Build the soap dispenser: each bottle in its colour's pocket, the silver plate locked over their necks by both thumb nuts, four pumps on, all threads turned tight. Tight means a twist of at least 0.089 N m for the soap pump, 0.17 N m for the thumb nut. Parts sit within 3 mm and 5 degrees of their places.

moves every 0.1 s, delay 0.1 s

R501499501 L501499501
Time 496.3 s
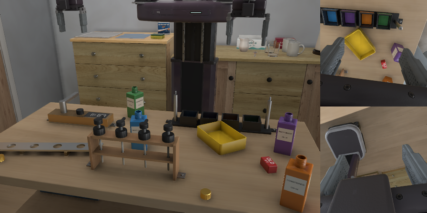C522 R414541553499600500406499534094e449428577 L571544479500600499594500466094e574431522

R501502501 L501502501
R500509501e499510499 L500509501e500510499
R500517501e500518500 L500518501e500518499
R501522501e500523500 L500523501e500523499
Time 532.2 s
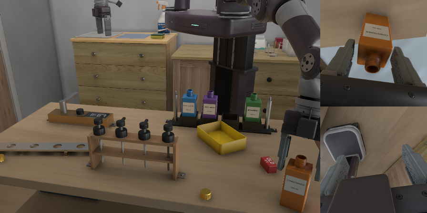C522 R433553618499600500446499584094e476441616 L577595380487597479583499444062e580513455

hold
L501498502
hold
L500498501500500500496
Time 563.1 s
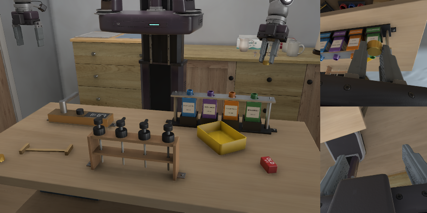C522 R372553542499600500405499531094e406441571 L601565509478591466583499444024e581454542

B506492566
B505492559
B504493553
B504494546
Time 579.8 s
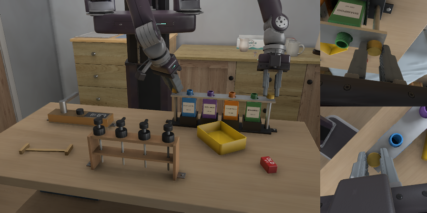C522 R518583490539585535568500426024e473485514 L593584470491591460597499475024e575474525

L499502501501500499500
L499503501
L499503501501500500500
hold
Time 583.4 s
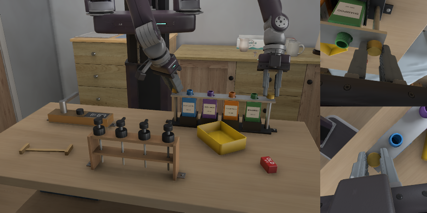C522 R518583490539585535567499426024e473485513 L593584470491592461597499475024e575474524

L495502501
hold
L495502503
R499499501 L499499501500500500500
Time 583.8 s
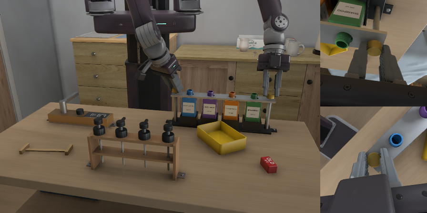C522 R518583490539585535567499426024e473485513 L593584470492592461597499475024e574474524

hold
hold
hold
hold
R498499501500500500510 L498499501500500500510
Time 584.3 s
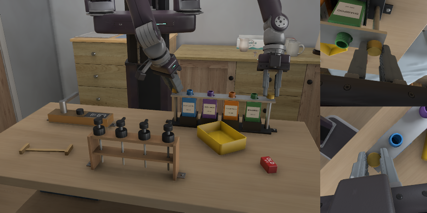C522 R518583490539585535567499426024e473485514 L593584470491592461597499475024e574474524

R498499501500500500509 L498499501500500500509
hold
hold
hold
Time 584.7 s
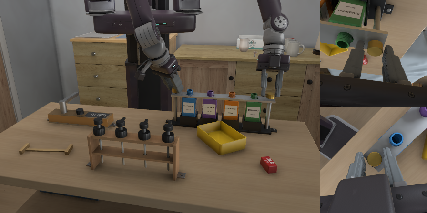C522 R517583490539585535567500426033e473485514 L593584470491592461597499475033e574474524

R500500501496500504500 L499500502506500499500
R499502500489500511500 L499501502516500496500
R498502500485500517500 L499502503524500494500
R497502500483500519500 L500502504526500493500
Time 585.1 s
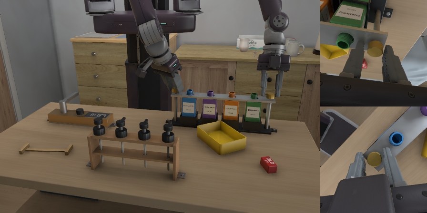C522 R518584490532590529567499426033e475482516 L593584470493595471597499475033e574473520

R497501499483499519500 L502501505522488494500
R498500500483499519500 L502499503512466497500
R499499500485487514500 L500498502504450499500
R499499500491464506500 L499498502501445500500
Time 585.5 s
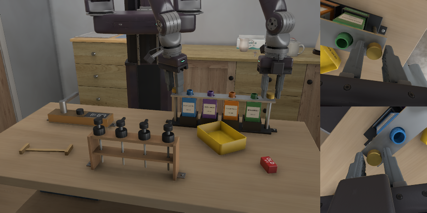C522 R517585490507600506568500427033e484476523 L594585471501600499600499496033e571476512

R499499500497447501500 L499499501500444500500
R499499500500441500500 L499499500500444499500
R499500501500441500500 L498499500501445499500
R499500501500441500500 L499499501500445500500
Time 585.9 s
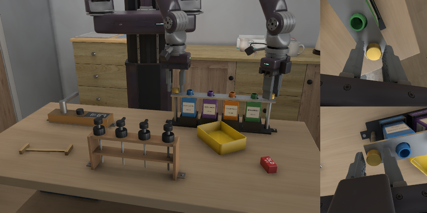C522 R517585489500600499599500484033e486476525 L594585471501600500571499570033e570476512

R499499502500454500500 L499499502500445500500
R499498502500477500500 L499498502500444500500
R499499501 L499498501500444500500
L499499501500445499500
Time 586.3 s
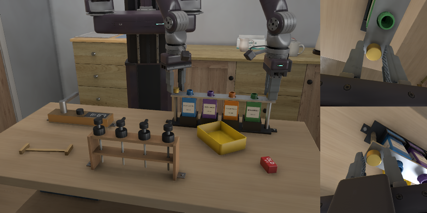C522 R517585490500600499589500546033e486476525 L594585471500600501498499600033e570476512

R499500501500500499500 L499499501500445499500
R499499501 L499499500499445499500
L499499501499444499500
L499499501500445500500
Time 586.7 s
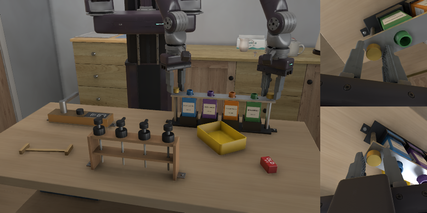C522 R517585489501600499589500546033e486476525 L594585471500600500426500568033e571476512

L499498501500445500500
L499499501500445499500
L499499501500457499500
L499499501500478499500
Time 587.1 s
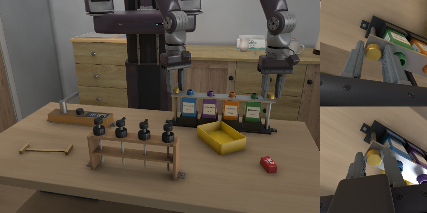C522 R517585489501600499589500546033e486476525 L594585471500600499400500493033e571476512

L499498501
hold
hold
R499499501500500500486 L499499501500500500486
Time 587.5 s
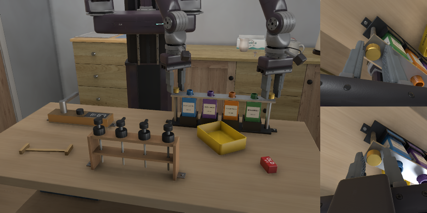C522 R517585489501600499589500546033e486476525 L594585471500600499403500474033e570476512

hold
R499500501
hold
R499500501500512500500 L499499501500513500494
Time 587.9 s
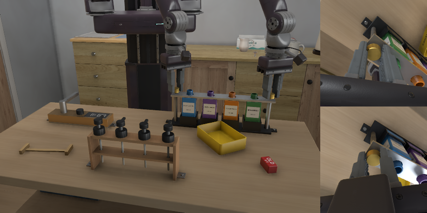C522 R517585489501600499589500546023e486476525 L594585471500600500403500474024e570476512

R499500501500535500495 L499500501500535500500
R499500501500551500500 L499500501500550500500
R499500501500555500500 L499500501500555500500
R499500501500556500500 L499500501500557500500
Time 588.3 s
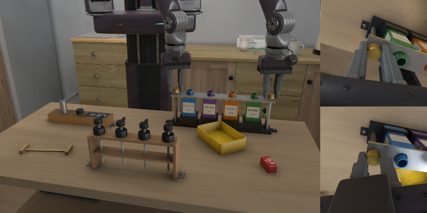C522 R517585489501600499600499505023e486476525 L594585471501600500401501516024e570476512

R499500501500557501500 L499500501500558500500
R499500501500557501500 L499500501500557500500
R499500501500557500500 L499500501500557500500
R499500501500556500500 L499500501500556500500
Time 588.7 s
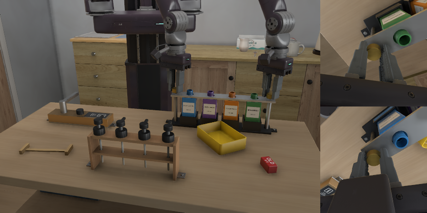C522 R517585489501600499571499430023e486476525 L593585471501600499446501584024e570476512

R499500501500556500500 L500500501500556500500
R499500501500557500500 L500500500500557500500
R499500501500557500500 L500500500500557500500
R499500501500557500500 L500500500500557500500
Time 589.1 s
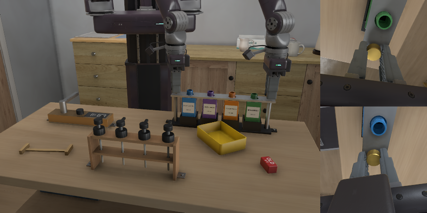C522 R517585490500600499497499400023e486476525 L593585471501600499525501597024e570476512

R499500501500557500500 L500500500500557500500
R499500501500557500500 L500500500500557500500
R499500501500556500500 L500500500500557500500
R499500501500556500500 L499500499500556499500
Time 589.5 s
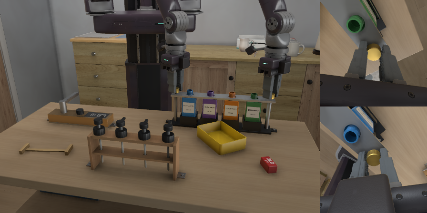C522 R517585490500600499423499436023e486476525 L594585471500600499588500547024e570476513

R499500501500556500500 L499500499500556499500
R499500501500557500500 L499500499500557500500
R499500501500557500500 L499500499500557500500
R499500501500556500500 L499500499500557500500
